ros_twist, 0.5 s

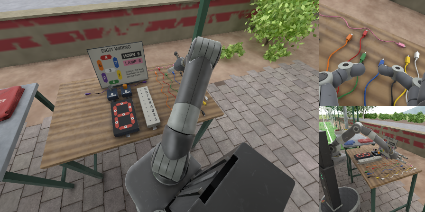R 607 -567 907, 72 -12 -69, -5 -99 12, 25, tips 0 -25 158, 30 122 160, 0 23 160, -30 122 159. Base. Head -41 53. Camera -4 108 1559, 46 -39 -80, -65 -76 0

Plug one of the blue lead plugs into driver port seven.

twist: {linear: {x: 0.047, y: -0.083, z: -0.124}, angular: {x: 0.04, y: 0.03, z: -0.48}}
gripper: {position: 0.025}
thumb: {thumb_x: 0.000, thumb_y: 0.000, thumb_z: 0.000}
index: {index_x: 0.000, index_y: 0.000, index_z: 0.000}
middle: {middle_x: 0.000, middle_y: 0.000, middle_z: 0.000}
ring: {ring_x: 0.000, ring_y: 0.000, ring_z: 0.000}
cmd_vel: {linear: {x: 0.000, y: 0.000}, angular: {z: 0.000}}
head: {pan: 0.00, tilt: 0.00}
